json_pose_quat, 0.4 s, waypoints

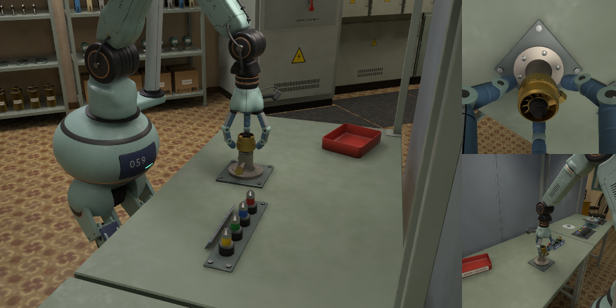R 406 74 102, 0 0 -100, 56 -83 0, 62, tips 0 -39 147, 34 19 147, -34 20 146. Base. Camera 1040 -801 546, -56 72 -41, 79 62 0
{"arm": {"position": [0.406, 0.074, 0.102], "rotation": [0.000, 0.955, 0.295, 0.000], "gripper": 0.062, "thumb": [0.000, -0.039, 0.147], "index": [0.034, 0.019, 0.147], "middle": [-0.034, 0.020, 0.146]}, "base": [0.000, 0.000, 0.000]}

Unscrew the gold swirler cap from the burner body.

{"arm": {"rotation": [0.000, 0.996, -0.085, 0.000], "gripper": 0.031, "thumb": [0.000, -0.026, 0.147], "index": [0.022, 0.013, 0.147], "middle": [-0.022, 0.013, 0.146]}}
